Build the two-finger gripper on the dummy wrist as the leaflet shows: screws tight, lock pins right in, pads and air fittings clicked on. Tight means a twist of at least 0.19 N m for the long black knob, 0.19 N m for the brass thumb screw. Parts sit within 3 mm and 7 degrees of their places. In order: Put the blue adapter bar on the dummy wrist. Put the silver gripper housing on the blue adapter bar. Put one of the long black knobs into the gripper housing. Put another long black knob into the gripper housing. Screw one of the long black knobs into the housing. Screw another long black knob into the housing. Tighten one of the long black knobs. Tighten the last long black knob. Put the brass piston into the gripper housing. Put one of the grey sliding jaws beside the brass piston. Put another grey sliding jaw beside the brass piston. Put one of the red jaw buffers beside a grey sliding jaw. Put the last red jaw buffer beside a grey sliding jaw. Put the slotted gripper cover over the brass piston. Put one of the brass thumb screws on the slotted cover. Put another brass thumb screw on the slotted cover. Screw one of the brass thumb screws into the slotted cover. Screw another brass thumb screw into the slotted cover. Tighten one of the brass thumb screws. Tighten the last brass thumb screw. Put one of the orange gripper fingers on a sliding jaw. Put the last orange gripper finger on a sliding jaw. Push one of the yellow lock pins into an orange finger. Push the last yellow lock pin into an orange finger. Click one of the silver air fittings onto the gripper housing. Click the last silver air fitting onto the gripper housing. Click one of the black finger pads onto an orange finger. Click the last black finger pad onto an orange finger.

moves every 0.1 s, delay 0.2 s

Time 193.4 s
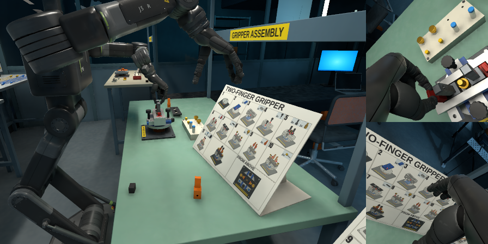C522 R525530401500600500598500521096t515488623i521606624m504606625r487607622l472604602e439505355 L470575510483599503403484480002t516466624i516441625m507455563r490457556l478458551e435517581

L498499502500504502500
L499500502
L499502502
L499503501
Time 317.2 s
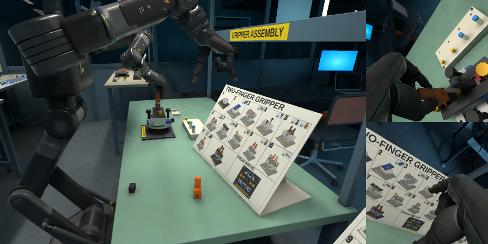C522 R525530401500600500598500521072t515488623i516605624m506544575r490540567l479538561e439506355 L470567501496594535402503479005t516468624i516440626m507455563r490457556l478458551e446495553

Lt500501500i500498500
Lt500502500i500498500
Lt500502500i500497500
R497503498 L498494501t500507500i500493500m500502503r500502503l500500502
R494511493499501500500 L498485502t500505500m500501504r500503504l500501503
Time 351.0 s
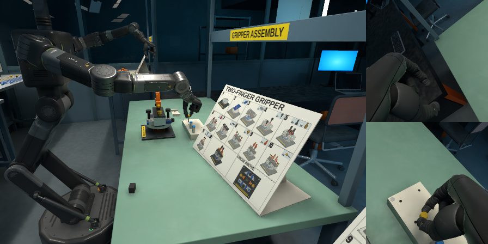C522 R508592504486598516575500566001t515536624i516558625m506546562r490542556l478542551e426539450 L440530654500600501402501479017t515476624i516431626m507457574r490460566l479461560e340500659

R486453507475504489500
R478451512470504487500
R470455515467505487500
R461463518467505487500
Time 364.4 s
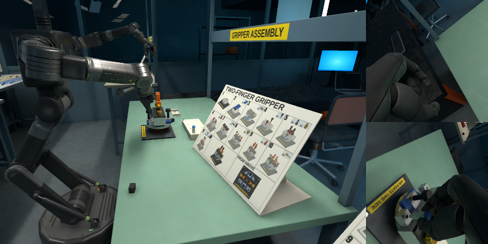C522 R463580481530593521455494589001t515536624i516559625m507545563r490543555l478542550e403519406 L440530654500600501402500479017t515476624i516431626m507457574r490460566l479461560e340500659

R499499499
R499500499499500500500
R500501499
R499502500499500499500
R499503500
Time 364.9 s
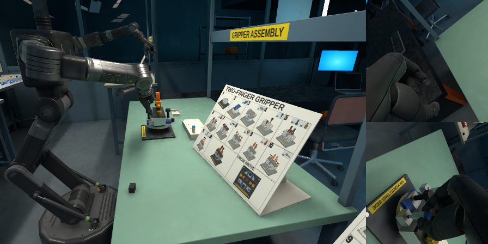C522 R463580481530593521456495589001t515536624i516559625m507545563r490543555l478542550e402519406 L440530654500600501402501479017t515476624i516431626m507457574r490460566l479461560e340500659

R499503500
R499502499
R500501499
hold
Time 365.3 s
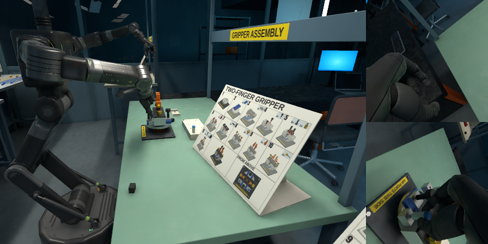C522 R463582481531593520455496589001t515536624i516559625m507545563r490543555l478542550e403519406 L440530654500600501402501479017t515476624i516431626m507457574r490460566l479461560e340500659

hold
R499499500t502513495
hold
R499500500499500500500
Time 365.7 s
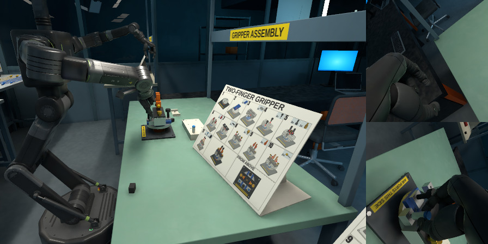C522 R463582481531593520455496589001t515536624i516559625m507545563r490543555l478542550e403519406 L440530654500600501402501479017t515476624i516431626m507457574r490460566l479461560e340500659

R499502499498500500500
R499503499
R499504499
R500504499
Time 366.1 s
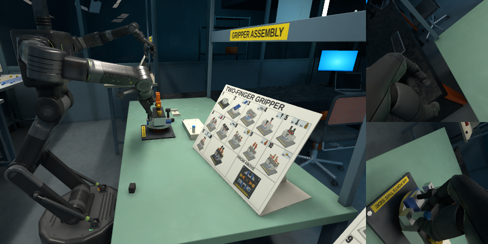C522 R463583481531593519455497589001t516536624i516559625m507545563r490543555l478542550e403519407 L440530654500600501402501479017t515476624i516431626m507457574r490460566l479461560e340500659

R500503499
R499503499
hold
R499501499
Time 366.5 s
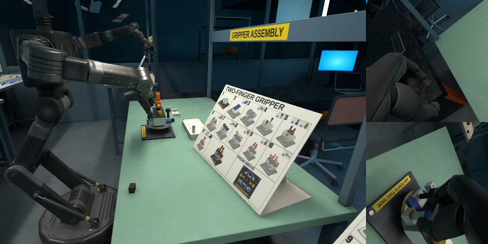C522 R463584481531593518455497589001t516536624i516559625m507545563r490543555l478542550e403520407 L440530654500600501402501479017t515476624i516431626m507457574r490460566l479461560e340500659

R499499499
R499497499
R499496499
R499496499
R499496499
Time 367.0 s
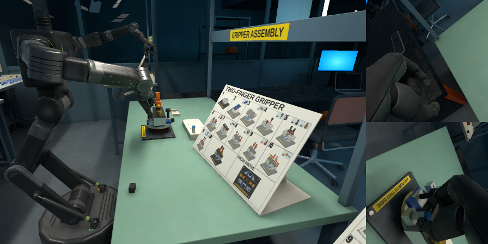C522 R463584482531593518455497589001t515536624i516559625m507545563r490543555l478542550e403520407 L440530654500600501402501479017t515476624i516431626m507457574r490460566l479461560e340500659

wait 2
R499498499
R499499499t501510497i502490496
R499500499500501500500t500503499i500496499
Rt500499500i500501500
Rt500499500i500501500
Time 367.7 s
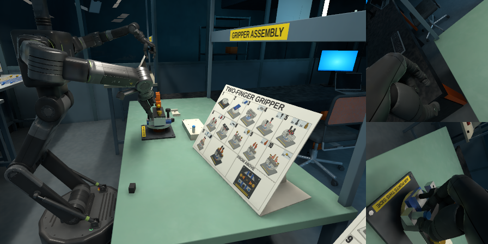C522 R463584481531593518455497589002t516536624i516560625m507545563r490543555l478542550e403520407 L440530654500600501402501479017t515476624i516431626m507457574r490460566l479461560e340500659

Rt500498500i500502500
Rt500498500i499502500
R499498499t500494500i499505500m500500502r500499501l500499501
R499489500t500494500m500501504r500499502l501497503
R499478500500501500500i500503500m500500505r500498506l500499504
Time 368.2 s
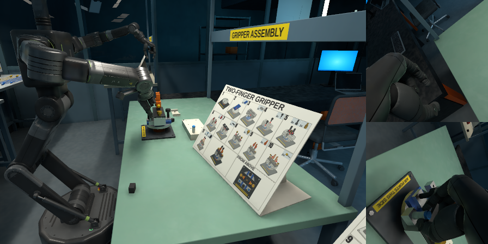C522 R463584481531593518456497590005t516534624i515563626m507545563r490543555l478542550e403520407 L440530654500600501402501479017t515476624i516431626m507457574r490460566l479461560e340500659

R499465500500505501500m500498508r500499504l500499503
R499457500499509502500t499497501i500501500r500499507l501500506
R504448500499512502500i500502500m500500503e498479497
R510446500498513503500t500498500m499500502r500499504
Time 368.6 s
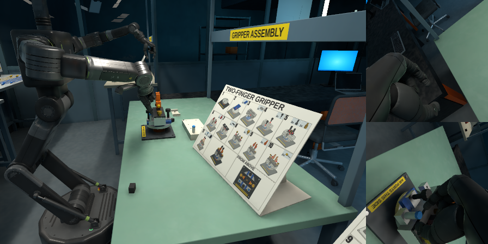C522 R463575481531594516460497592013t515528624i515567626m507544570r490541561l478540555e401516405 L440530654500600501402500479017t515476624i516431626m507457574r490460566l479461560e340500659

R523452499499514503500t500499500m499500502
R536463498499514503500r500500501l500500501
R547483495499514503500
R552500495499514503500m500500501
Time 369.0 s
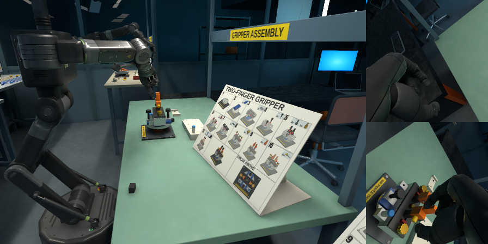C522 R467557481530595510475498597016t515525624i515569626m506543573r490540565l479539559e402510406 L439530654500600501402501479017t515476624i516431626m507457574r490460566l479461560e340500659

R552516495499514503500
R550524495499514503500e526505529
R548530495499514502500e527507532
R545534495499514502500
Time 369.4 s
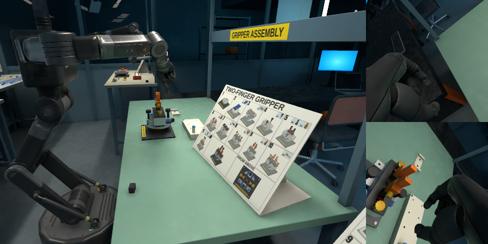C522 R487555480527596503494498600017t515525625i515569626m506543574r490540566l479539560e412510415 L440530654500600501402501479017t515476624i516431626m507457574r490460566l479461560e340500659

R539539496499514502500
R534543496499514502500
R527546497500513502500
R519546497500512502500
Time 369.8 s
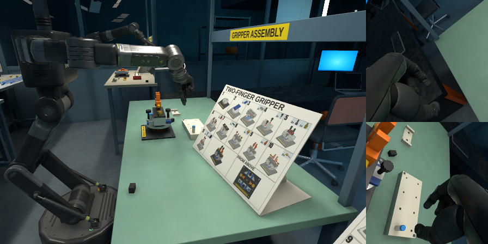C522 R505568478522597498513499599017t515525625i515569626m506543574r490540566l479539560e422514428 L440530654500600501402501479017t515476624i516431626m507457574r490460566l479461560e340500659

R510541498500509501500
R504532499499506500500
R501519499
hold
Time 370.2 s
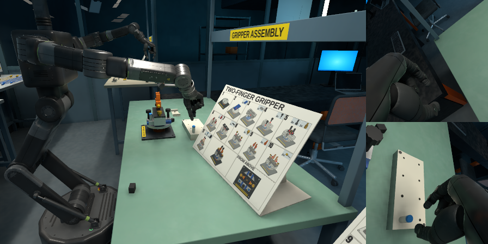C522 R513585477518598495528500596017t515525625i515569626m506543574r490540566l479539560e427523439 L440530654500600501402501479017t515476624i516431626m507457574r490460566l479461560e340500659

hold
hold
hold
R498508499501501500500
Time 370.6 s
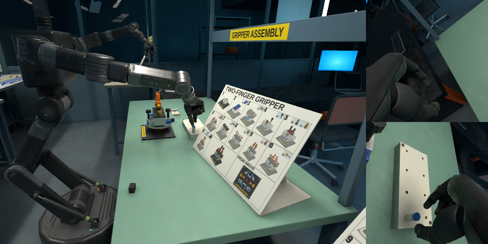C522 R514590477518598493531501595017t515525625i515569626m506543574r490540566l479539560e427526441 L440530654500600501402501479017t515476624i516431626m507457574r490460566l479461560e340500659

R498516499t500504500i500496500
R498518499t500504499i500497499e501508507
R499512499t501508498i501492498m500500498r500500499l500500499
R499506499t500501500i500499500m500501500r500499500l500499500
Rt500504499i500495499m500500499r500500499l500500499
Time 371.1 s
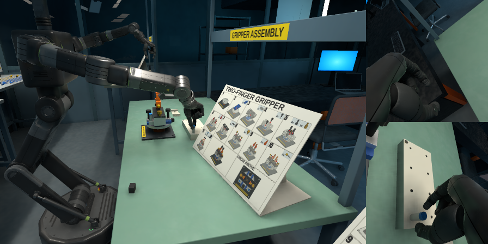C522 R513596477518598494531500595012t515528624i515566625m506543574r490540566l479539560e427528443 L440530654500600501402501479017t515476624i516431626m507457574r490460566l479461560e340500659

R499499500t501508498i501492498m500500497r500500497l500500497
Rt500499501i500500501m500500501r500500501l500500501
Rt500500501i500500501l500500501
Rt500499500m500500502r500500502
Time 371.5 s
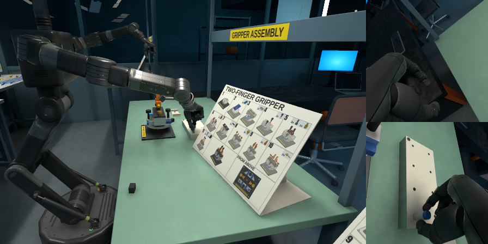C522 R513597477518598494531500595003t516534623i516560624m506543572r490540564l478539558e427529443 L440530654500600501402501479017t515476624i516431626m507457574r490460566l479461560e340500659

Rt501509497i501491497m500500498r500501498l501501498
Rt501514496i502487496m500500497r500500497
Rt499497501i499502500m500500501r500500501l500500501
Rt500501500i500498499m500500501r500500501l500499501
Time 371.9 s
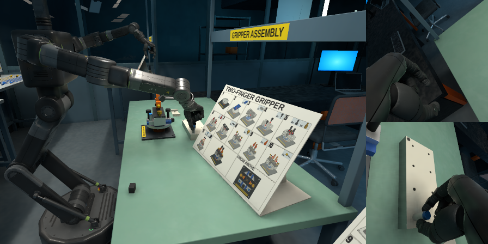C522 R513597477518598494531500595003t516534623i516560625m506543573r490540566l479539559e427529443 L440530654500600501402501479017t515476624i516431626m507457574r490460566l479461560e340500659

Rt501507498i501492498m500500498r500501498l500500499
Rt501512496i501488496r500500497
R499497499i501490497m500500497r500500497l501500497
R499494499t501511497i501489497m500500497r500500497l501501498
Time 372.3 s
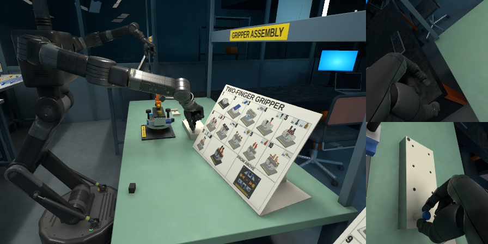C522 R513597477518598494531500595002t515534623i516559624m506543572r490541565l479539559e427529443 L440530654500600501402501479017t515476624i516431626m507457574r490460566l479461560e340500659

R499491499m500500497l501501498
R499490499t501511497m500500497r500500497l500500498
R499486499t501512496i502489496m500500497r500500497l500500498
R499483499
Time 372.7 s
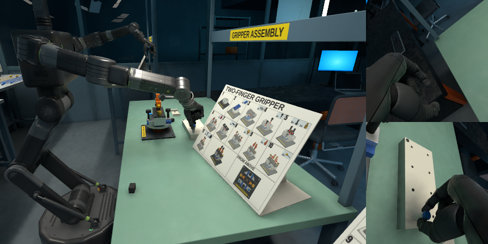C522 R513596477518598494531500595001t515535623i516558625m506544568r490541561l479540555e427528442 L440530654500600501402501479017t515476624i516431626m507457574r490460566l479461560e340500659

R499487499m500500497r499501498l500501498
hold
hold
R499499500m500501499r500501499l500501499
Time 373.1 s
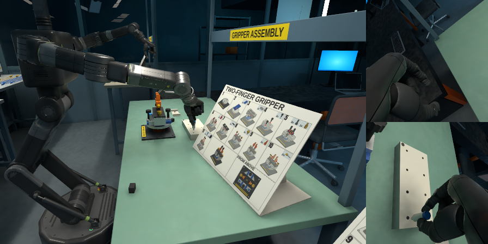C522 R513591477518598494532500595001t515535623i516558625m506544565r490541558l479540553e427525440 L440530654500600501402501479017t515476624i516431626m507457574r490460566l479461560e340500659

hold
hold
R498486500500498499500r500501499l500500499
R496471501501497499500
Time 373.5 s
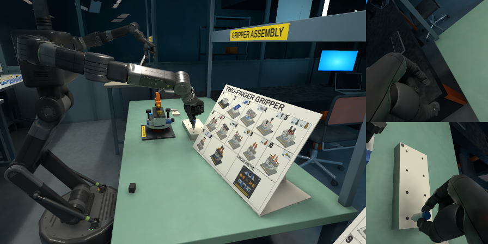C522 R513591477518598494531500595002t515535623i516558625m506545563r490542557l478542552e427525440 L440530654500600501402501479017t515476624i516431626m507457574r490460566l479461560e340500659

R490456504501494500500e496476485
R482451508501491501500e495474483
R474448513501488500500e493473480
R467451517501488500500
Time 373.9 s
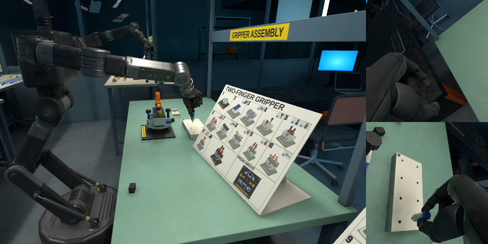C522 R511579478519598496526499597002t515535623i516558625m506545563r490543556l478542551e426521437 L440530654500600501402500479017t515476624i516431626m507457574r490460566l479461560e340500659

R461454520501488501500
R458460521500488501500
R456463523501488501500
R454465525501488501500e489484486
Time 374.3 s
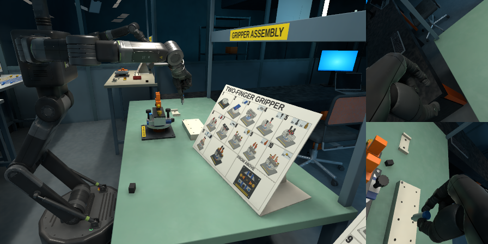C522 R498561485519598499510499599002t515535623i516558625m506545563r490543556l478542551e422511428 L440530654500600501402501479017t515476624i516431626m507457574r490460566l479461560e340500659

R453467526501488501500e492485490
R452469526501487501500e492485492
R450476527501487501500e493490493
R450488527501488501500
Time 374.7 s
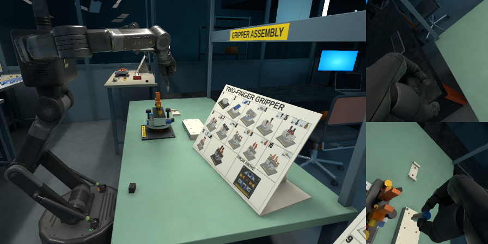C522 R480547495519598503494498600002t515535623i516558625m506545563r490543556l478542551e417505421 L440530654500600501402501479017t515476624i516431626m507457574r490460566l479461560e340500659

R455510524501488501500
R464533519501488502500
R478551511501488502500
R489557506501488501500e505524504
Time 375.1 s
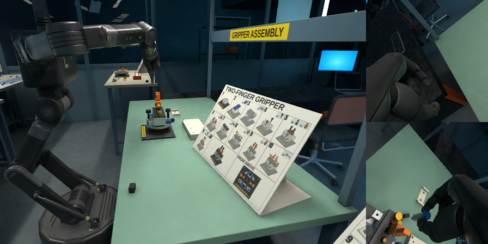C522 R462546505517598507477497597002t515535623i516558625m506545563r490543556l478542551e415503419 L440530654500600501402501479017t515476624i516431626m507457574r490460566l479461560e340500659

R496557501501488500500e506524507
R499553500501489500500t503512496e506521508
R499544499500492500500e505520508
R499535499500495500500e505517508
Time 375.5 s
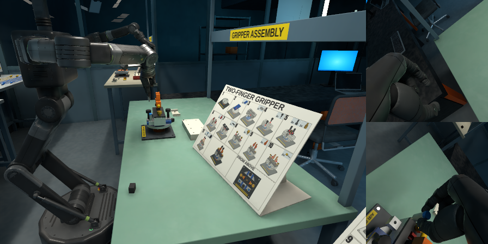C522 R458568508515598510462496592002t515535623i516558625m506545563r490543556l478542551e417512420 L440530654500600501402500479017t515476624i516431626m507457574r490460566l479461560e340500659

R499518498
R499507498
R499500499500500500500
hold
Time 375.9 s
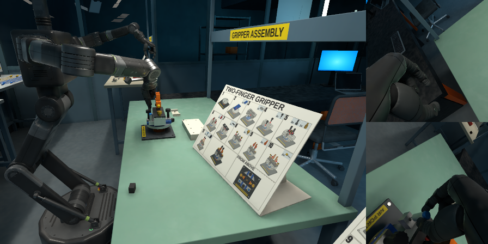C522 R458580507514598511456496590002t516535623i516558625m506545563r490543556l478542551e418518423 L440530654500600501402501479017t515476624i516431626m507457574r490460566l479461560e340500659

hold
R500500499
R500501499499499499500
R499502499
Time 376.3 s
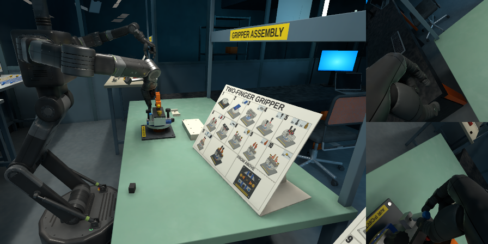C522 R458580508513598511456496590002t516535623i516558625m506545563r490543556l478542551e418518423 L440530654500600501402501479017t515476624i516431626m507457574r490460566l479461560e340500659

R499502499t501512496
R499502499
R499502499
hold
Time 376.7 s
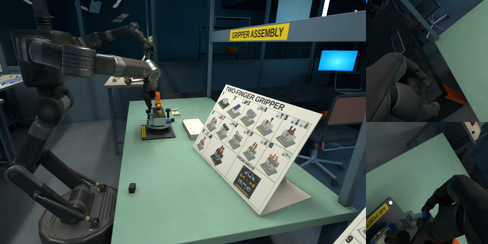C522 R458581507514598510455497589002t516535623i516558625m506545563r490543556l478542551e418519423 L440530654500600501402501479017t515476624i516431626m507457574r490460566l479461560e340500659

hold
hold
R499501499
R500503499
R500505499
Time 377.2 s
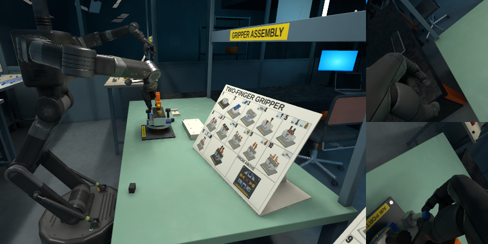C522 R458582507514598510455497589002t516535623i516558625m506545563r490543556l478542551e418519423 L440530654500600501402501479017t515476624i516431626m507457574r490460566l479461560e340500659

R500504499
R499503499
R499503499
hold
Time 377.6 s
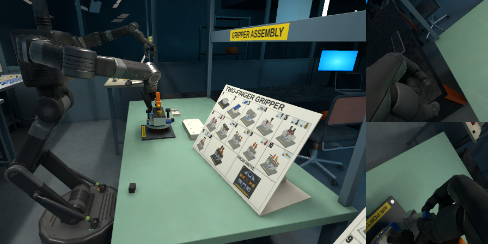C522 R458583507514598510455497589002t516535623i516558625m506545563r490543556l478542551e418520423 L440530654500600501402501479017t515476624i516431626m507457574r490460566l479461560e340500659

hold
R499500499
R499498499
R499497499
R500496499
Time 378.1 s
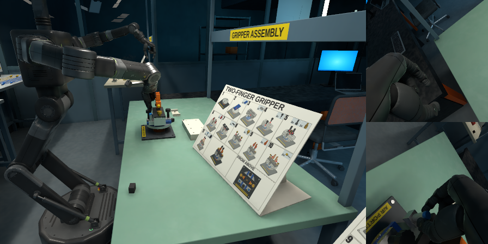C522 R458584507514598510455497589002t516535623i516558625m506545563r490543556l478542551e418520423 L440530654500600501402501479017t515476624i516431626m507457574r490460566l479461560e340500659

hold
R499496499
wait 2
R499498500
R499499500t500509497i501492497
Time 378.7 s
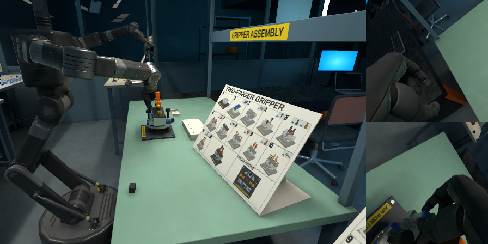C522 R458583507514598510455497589002t516535623i516559625m506545563r490543556l478542551e418520423 L440530654500600501402500479017t515476624i516431626m507457574r490460566l479461560e340500659

R499499499500501500500t500503499i500497499
Rt500499500i500501500
Rt500499500i500501500
Rt500498500i500502500
Rt500498500i500502500
R499498499t500496500i500504500
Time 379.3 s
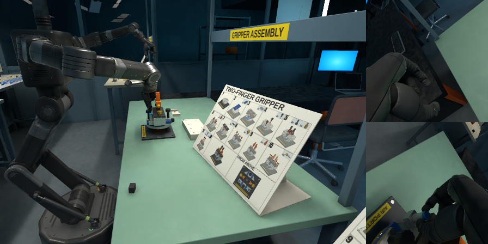C522 R458583507514598510456497590005t516533624i516561625m506545563r490543556l478542551e418520423 L440530654500600501402501479017t515476624i516431626m507457574r490460566l479461560e340500659

R499489499i500504500m500500502r500499502l500499502
R499478499500502499500t499497500i499504500m500497504r500499504l500499503
R500464500501508498500t499498500m500499507r500497505l501497504e495481491
R500455501501514497500t499496501i499504501m500500504r500499506l501499505e491476486
R503447505501518495500t500491501i500508501m500500503e492473489
